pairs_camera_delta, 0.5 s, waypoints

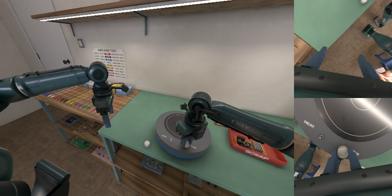R 173 195 432, -1 86 51, 93 -18 32, 26. L -169 89 445, -1 86 51, 16 50 -85, 80. Base. Camera 481, 0 -86 -51

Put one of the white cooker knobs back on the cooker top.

R: position x=-1 y=+11 z=+7 rotation rx=-0.5 ry=-0.2 rz=-0.2 grip=-24 | L: position x=+1 y=+0 z=+0 | base forward=+0 left=+0 turn_left=+0.0
